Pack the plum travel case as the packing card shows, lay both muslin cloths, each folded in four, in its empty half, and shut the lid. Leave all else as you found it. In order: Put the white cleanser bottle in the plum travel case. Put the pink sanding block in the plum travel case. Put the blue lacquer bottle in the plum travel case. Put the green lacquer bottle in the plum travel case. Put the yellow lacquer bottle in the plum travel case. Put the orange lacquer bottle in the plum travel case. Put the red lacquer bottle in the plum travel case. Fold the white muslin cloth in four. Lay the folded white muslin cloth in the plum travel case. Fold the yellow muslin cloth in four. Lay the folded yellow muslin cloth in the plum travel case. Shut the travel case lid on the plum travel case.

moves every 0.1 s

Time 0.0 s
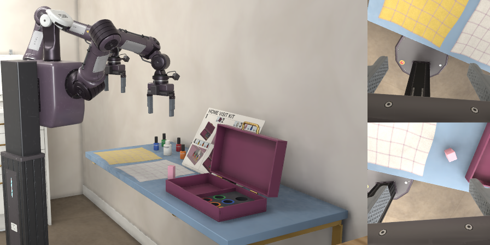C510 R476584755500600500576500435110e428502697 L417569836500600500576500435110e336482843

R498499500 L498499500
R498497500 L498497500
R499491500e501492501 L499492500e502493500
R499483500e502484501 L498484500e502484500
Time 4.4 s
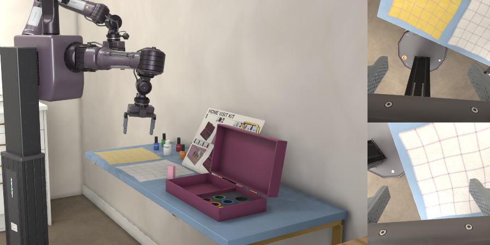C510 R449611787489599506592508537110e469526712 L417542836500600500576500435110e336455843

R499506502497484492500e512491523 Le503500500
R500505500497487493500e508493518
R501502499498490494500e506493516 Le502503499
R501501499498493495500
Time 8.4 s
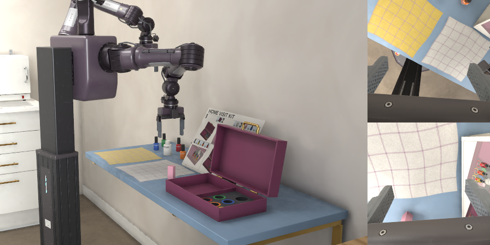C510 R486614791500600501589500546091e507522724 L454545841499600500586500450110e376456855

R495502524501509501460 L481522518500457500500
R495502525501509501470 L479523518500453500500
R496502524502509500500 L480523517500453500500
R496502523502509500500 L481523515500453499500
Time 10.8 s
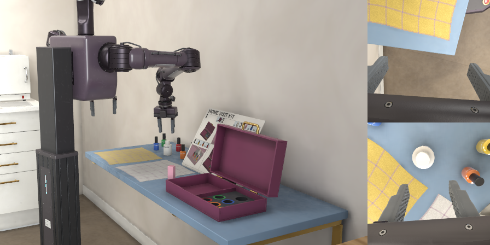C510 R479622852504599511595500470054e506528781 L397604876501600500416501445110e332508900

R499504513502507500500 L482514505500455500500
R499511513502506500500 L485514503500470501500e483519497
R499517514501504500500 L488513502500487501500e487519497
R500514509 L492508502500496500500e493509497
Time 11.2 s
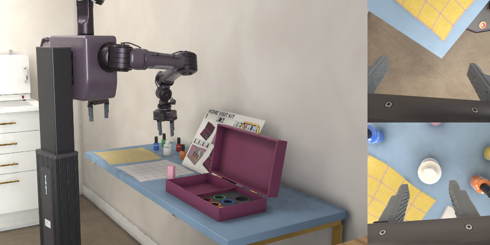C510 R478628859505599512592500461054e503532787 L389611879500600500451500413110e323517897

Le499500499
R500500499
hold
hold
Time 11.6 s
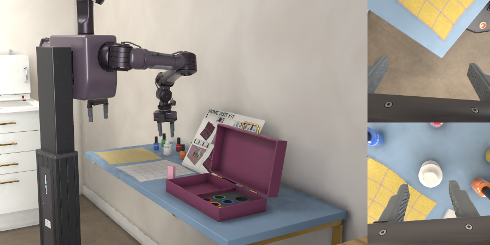C510 R478629859505599513592500461054e502532788 L389611879501600500451500413110e322518897

hold
R500499499 L500499499
R501499498 L500498498
hold
hold
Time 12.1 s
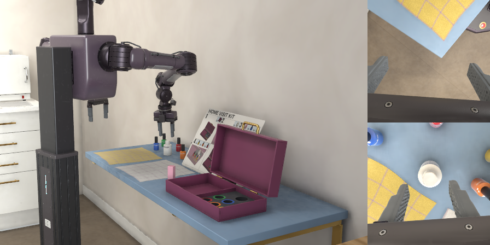C510 R479629859505599513592500461054e502532787 L389611879501600500451500413110e322518897

hold
hold
R501509500500501500500
R503518502
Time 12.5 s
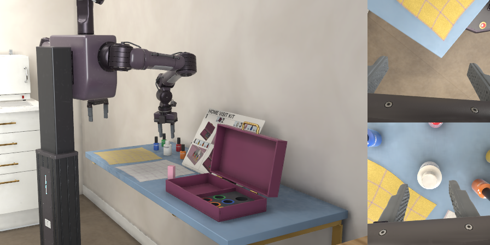C510 R479631860505599512592500460054e502533788 L389611879501600500450500413110e322518897

R503521502
R502518501
R500510500
hold
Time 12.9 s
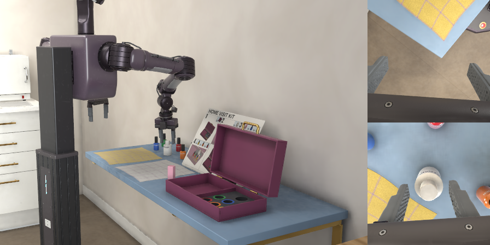C510 R480638861505599512592500460054e500537789 L389611879501600500451500413110e322518897

hold
R500499498500500500460
R501499499500500500460
R501499499500500500460
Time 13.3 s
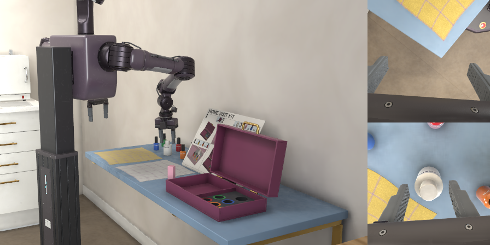C510 R480638861505599512592500460054e500537789 L389611879501600500451500413110e322518897

hold
R500499498501500500460
R500499498501500500463
hold
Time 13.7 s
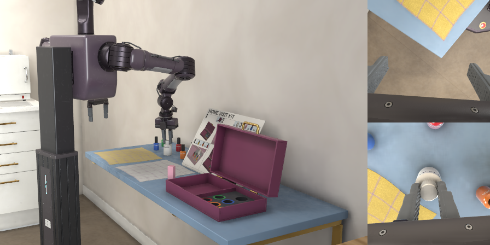C510 R480638861505599513592500460022e500537789 L389611879501600500451500413110e322518897

R499500499
hold
hold
R500500499500500500500
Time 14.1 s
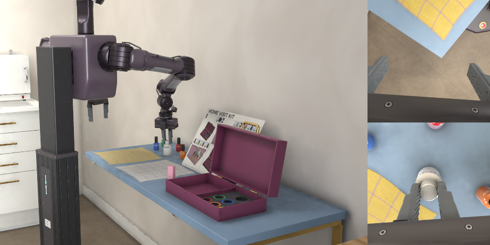C510 R480638861506599513592500460022e500537789 L389611879501600500450500413110e322518897

hold
hold
R500486497500501500500
R501471493500502500500e507485493
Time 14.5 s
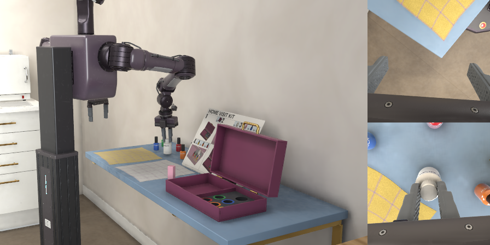C510 R480634860506599513591500459022e501536789 L389611879501600500451500413110e322518897

R504465481501504500500e513480482
R506467466500506500500 L500499498
R507477455500506500500
R509490448500506500500
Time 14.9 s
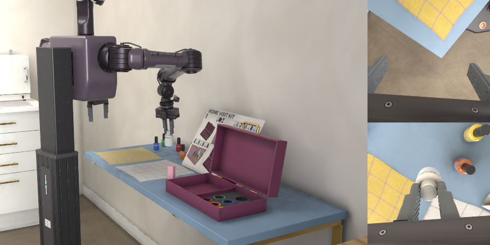C510 R483622845507599513588500452022e507529776 L389611879501600500450500413110e322518897

R510497446500507500500
R510498447499507500500e510495453
R509498447499506501500
R509498447500506500500
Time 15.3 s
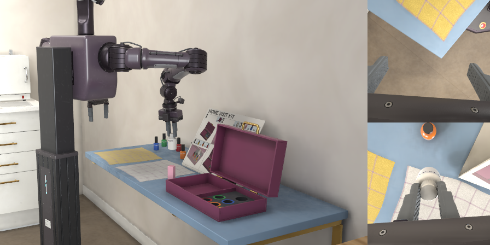C510 R487621825508599512583500444022e512528754 L389611879501600500451500413110e322518897

R508498446500506500500
R509498447500506500500
R509498447499506500500
R509498447499507500500
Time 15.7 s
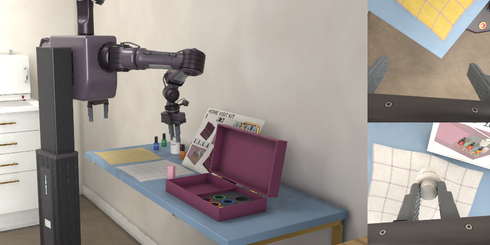C510 R491620798509599511577500436022e508527728 L389611879501600500451500413110e322518897

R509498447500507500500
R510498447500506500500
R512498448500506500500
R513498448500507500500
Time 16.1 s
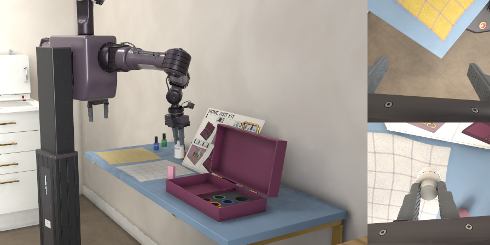C510 R496620775510599510570500429022e493526702 L389611879501600500451500413110e322518897

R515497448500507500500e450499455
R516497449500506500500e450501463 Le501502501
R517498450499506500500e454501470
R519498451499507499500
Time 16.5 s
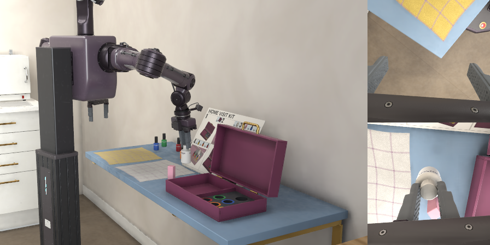C510 R504619753511599509563500422018e471526684 L389611879501600500451500413110e322518897

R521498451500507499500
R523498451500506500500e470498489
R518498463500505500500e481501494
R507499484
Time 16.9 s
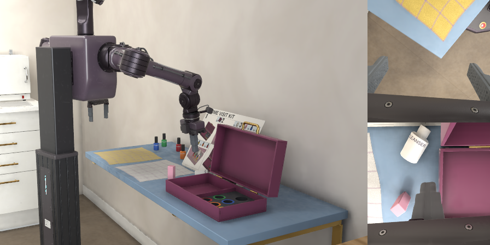C510 R513618736512599509556501417000e457525679 L389611878500600500451500413110e322518897

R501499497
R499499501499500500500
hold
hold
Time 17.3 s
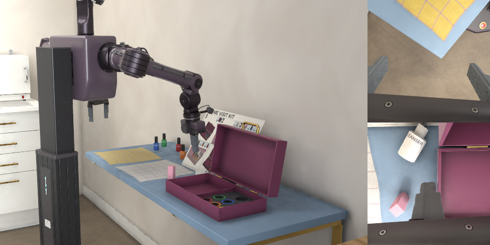C510 R513618736511599508556500417000e457525679 L389611879500600500451500413110e322518897

R500503503500504500540
R502508507500509500540
R504511510500513500540
R505513512500516501540
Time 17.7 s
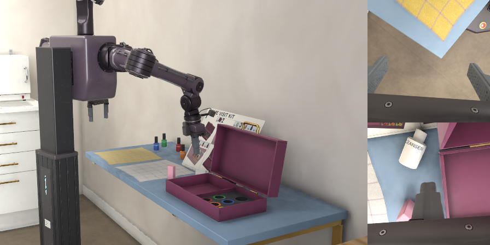C510 R514622739512599506543500410000e462526681 L389611879500600500451500413110e322518897

R504514513500517501540
R504514514500517501540
R505515514500517500540
R505516515500517500538
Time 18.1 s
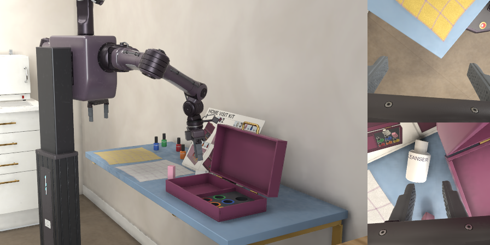C510 R517629745512599502518500402043e473527686 L389611879500600500451500413110e322518897

R504516514500517501500
R503515512500516501500
R503515510500513500500
R502516507500509500500
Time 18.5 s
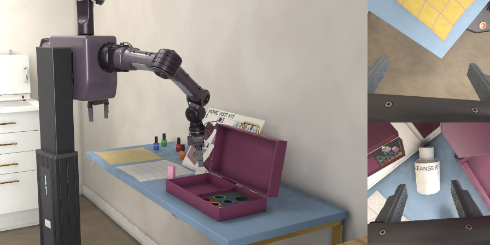C510 R519637751511599500496500400060e484527693 L389611879500600500451500413110e322518897

R500510503
R499502500500501500500
hold
hold
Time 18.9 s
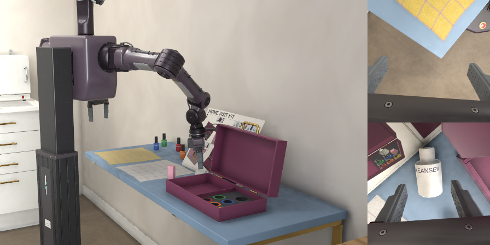C510 R519639751511599499494500400060e486527695 L389611879500600500451500413110e322518897

hold
hold
R499500501
R498500502
R498499501
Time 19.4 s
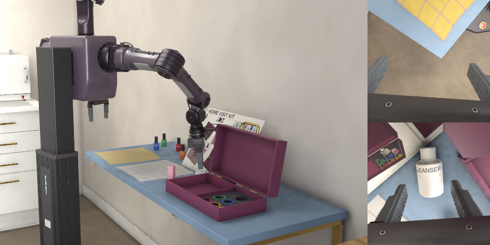C510 R519639751511599499494500400060e487527695 L389611879500600500451500413110e322518897

hold
hold
hold
R501507498
R502515496
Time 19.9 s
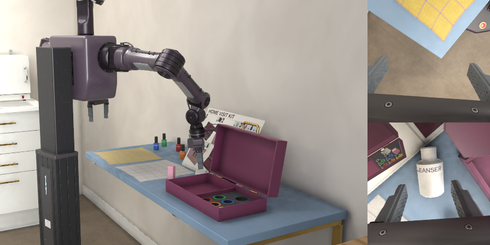C510 R519639752511599499494500400060e487527696 L389611879500600500450500413110e322518897

R501519497
R501518499
R501517499
R500515499
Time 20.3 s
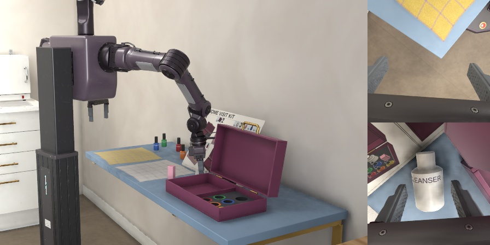C510 R520648750511599499494500400060e492528700 L389611879500600500451500413110e322518897

R500509500501500500500
hold
R499499500500500500500
R498498500500500500496
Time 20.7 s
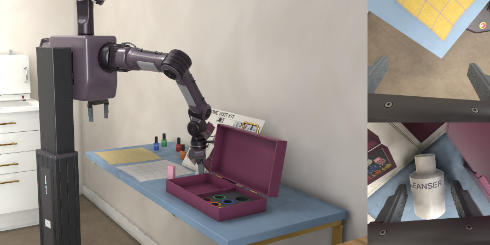C510 R520651750510599500494500400060e493528701 L389611879500600500451500413110e322518897

R499499500
hold
hold
R499499500500500500496
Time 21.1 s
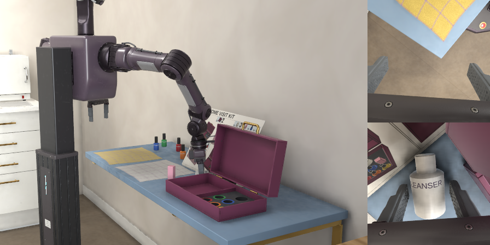C510 R520651751510599500494500400056e493528701 L389611879500600500451500413110e322518897

hold
R499499500500500500496
hold
R499499499500500500496
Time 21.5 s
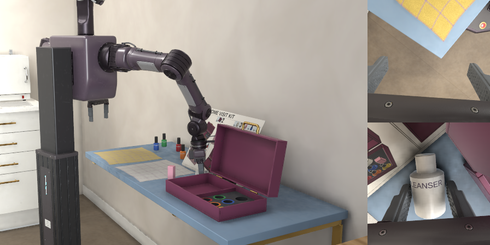C510 R520651751510599500494500400048e493528701 L389611879500600500451500413110e322518897

hold
R499499500500500500496
hold
R499499500500500500496
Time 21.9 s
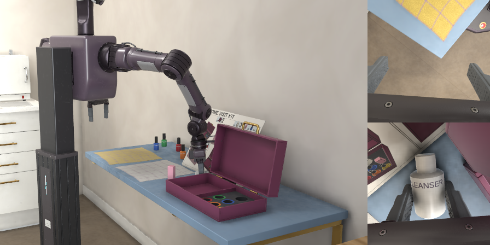C510 R520651751510600500494500400040e493528701 L389611879500600500451500413110e322518897

hold
R499499500500500499496
hold
R499499499500500500500
R499499499500500500506
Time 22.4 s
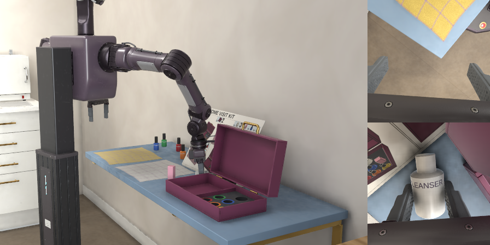C510 R520651750510599500494500400040e493528701 L389611879500600500451500413110e322518897

hold
R499497501
R497485502
R494472505500497500500
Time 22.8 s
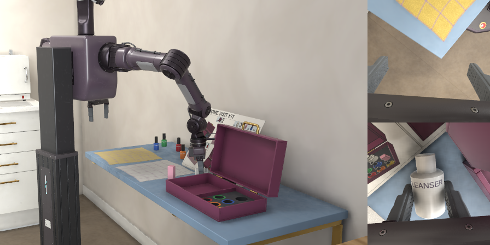C510 R520648751510599500494500400040e491528700 L389611879500600500451500413110e322518897

R490471510500485500500
R486479514500472500500
R484486516500462500500
R484491516500456500500
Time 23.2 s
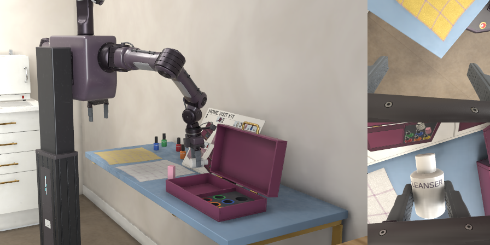C510 R514638757509599505540500408040e487527696 L389611879500600500451500413110e322518897

R483495518500454500500
R481497520500454500500
R479497521500454499500
R479497520500454499500
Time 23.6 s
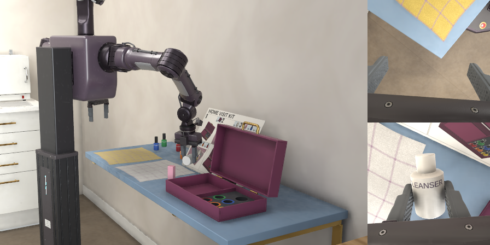C510 R505637766505599510590500456040e489527698 L389611879500600500451500413110e322518897

R479497520500454500500
R478498520500453500500
R479498520500453500500
R479498520500454500500
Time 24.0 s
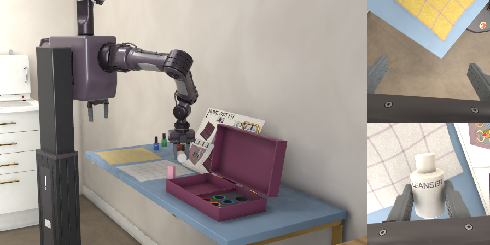C510 R496636775497599510597500526040e494528703 L389611879500600500451500413110e322518897

R479498520500454500500
R479499519500454500500e518504526
R479499518500454500500e519501530
R480499518500454499500
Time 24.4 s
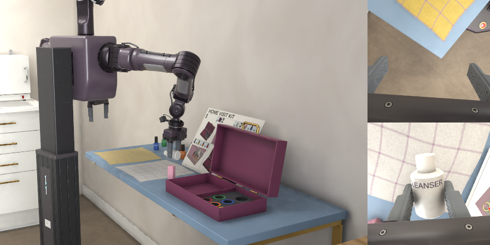C510 R488636784491599506556500583040e502530714 L389611879500600500451500413110e322518897

R480499519500454499500
R479499519500454500500
R480500518500454501500
R480500518501454500500
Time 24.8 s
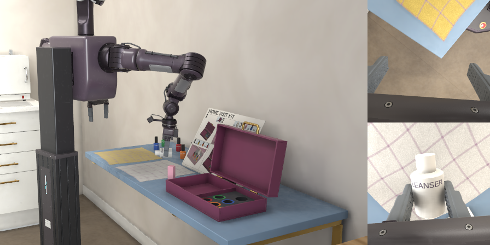C510 R479636792489599499489500599040e509531730 L389611879500600500451500413110e322519897

R481500519501454500500e509500544
R481500519500454500500e507498549
R481501518500454500500e504499548
R481501518500454500500
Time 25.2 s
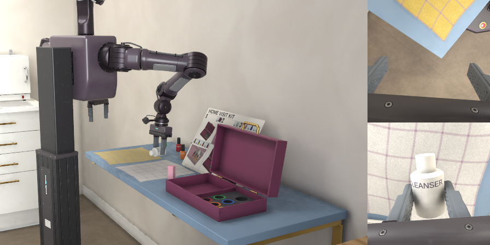C510 R472637800492599493433500574040e511531750 L389611879500600500451500413110e322518897

R483502516500454500500
R485504515501454500500
R488506512501457500500
R490507510501462500500e492498532
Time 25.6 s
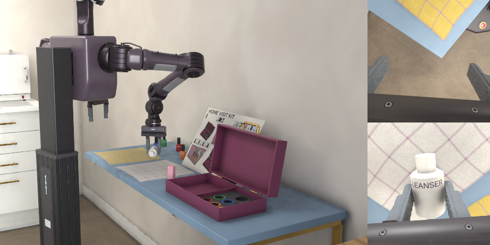C510 R464639807499599490400500508040e510532768 L389611879501600500451500413110e322519897

R492509509500473500500e492501527
R493511508500484500500
R494514505501490500500
R496516503501491500500
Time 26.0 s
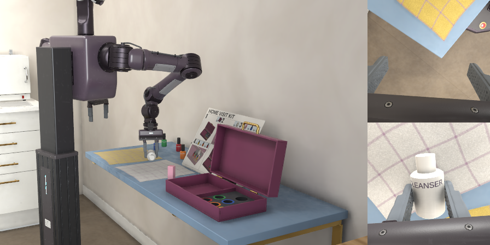C510 R462645811502599490402500482040e507534777 L389611879501600500451500413110e322518897

R498516501500492500500
R499515500500494500516
R499509499500496500500
hold
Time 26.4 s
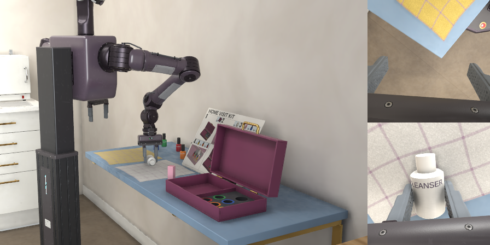C510 R461650811503599490403500474040e505537780 L389611879501600500451500413110e322518897

hold
hold
hold
R500498499501500500500
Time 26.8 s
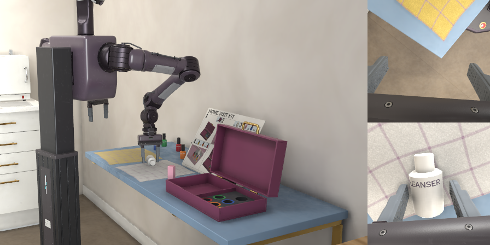C510 R461650811503599490403500474056e505537780 L389611879501600500451500413110e322518897

R500490499505500501500
R500480499510500503500
R501478496514500504500
R501482492517500505500e512493440
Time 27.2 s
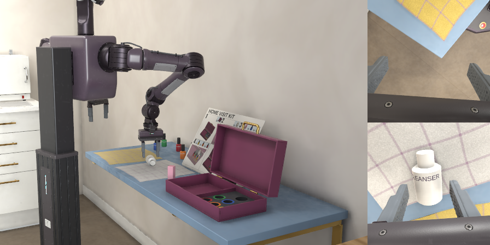C510 R461642811498600507403500474056e509533768 L389611879501600500451500413110e322518897

R501488490518500505500e507502427
R502493489518500505500e498507421
R503496488518500505500e487510416
R503498487518500505500e478508420
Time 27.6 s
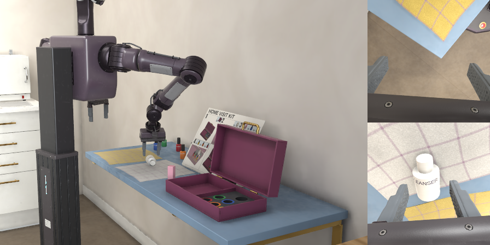C510 R462640807491595530403499474056e509535734 L389611879501600500451500413110e322518897

R504499486518500504500e473502430
R504500487517500504500e474498448
R503500492511500502500
hold
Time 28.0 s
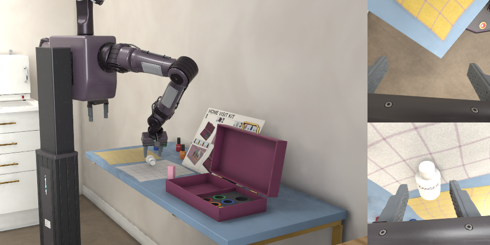C510 R464639802487585551403500474056e499535711 L389611878501600500451500413110e322518897

hold
hold
hold
hold
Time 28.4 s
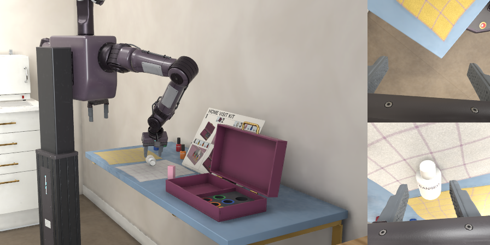C510 R464640802487585551403500474056e499535711 L389611879500600500451500413110e322518897

R498500497
hold
hold
hold
R501500494508500503500
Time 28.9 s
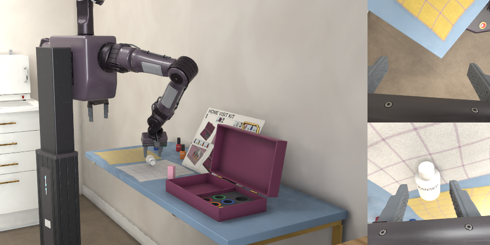C510 R464640802487585550403500474056e499535711 L389611879500600500451500413110e322518897

R503501489516500505500
R504501486518500504500
R504502486518500504500
R503502487518500504500
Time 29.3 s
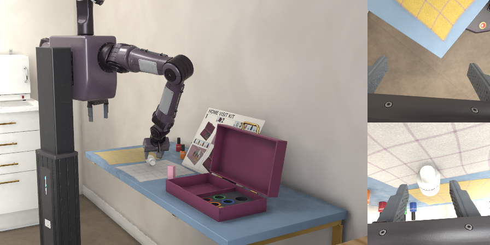C510 R465640796481569570403500474056e494533704 L389611878501600500451500413110e322518897

R503501489518500504500e498508500
R502503490515500504500
R501505490510500503500
R500503494505500501500
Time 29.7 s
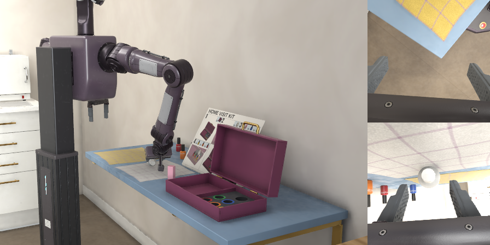C510 R467642792478551583403500474056e494537705 L389611879500600500451500413110e322518897

hold
hold
R500500500500500500500
hold
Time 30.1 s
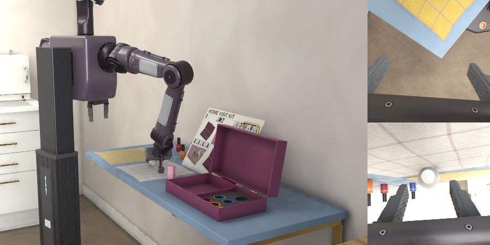C510 R467642792477550584403500474056e495537705 L389611879501600500451500413110e322518897

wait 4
R500499500
hold
hold
R499500500
hold
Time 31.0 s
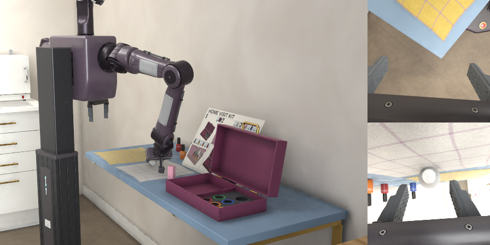C510 R467642792477550584403500474056e495537705 L389611879500600500451500413110e322518897

R498502504500500500490
R496506511
R494508515
R494509516
